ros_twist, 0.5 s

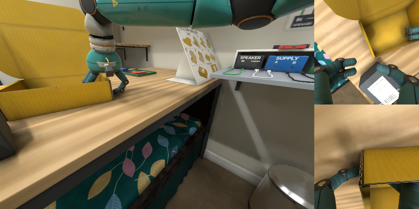R 571 113 849, 25 15 -96, -43 90 3, 30, tips 0 -25 130, 12 23 131, -12 22 130. L 437 321 984, 18 0 -98, 1 -100 0, 41, tips 0 29 130, 12 -28 131, -12 -28 131. Base. Head -7 25. Camera 192 -11 978, 90 -11 -42, -12 -99 0

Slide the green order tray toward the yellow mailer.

right_twist: {linear: {x: 0.000, y: 0.000, z: 0.095}, angular: {x: 0.00, y: 0.00, z: 0.00}}
right_gripper: {position: 0.030}
right_thumb: {thumb_x: 0.000, thumb_y: 0.000, thumb_z: 0.000}
right_index: {index_x: 0.000, index_y: 0.000, index_z: 0.000}
right_middle: {middle_x: 0.000, middle_y: 0.000, middle_z: 0.000}
left_twist: {linear: {x: 0.000, y: 0.000, z: 0.000}, angular: {x: 0.00, y: 0.00, z: 0.00}}
left_gripper: {position: 0.041}
left_thumb: {thumb_x: 0.000, thumb_y: 0.000, thumb_z: 0.000}
left_index: {index_x: 0.000, index_y: 0.000, index_z: 0.000}
left_middle: {middle_x: 0.000, middle_y: 0.000, middle_z: 0.000}
cmd_vel: {linear: {x: 0.000, y: 0.000}, angular: {z: 0.000}}
head: {pan: 0.00, tilt: 0.00}
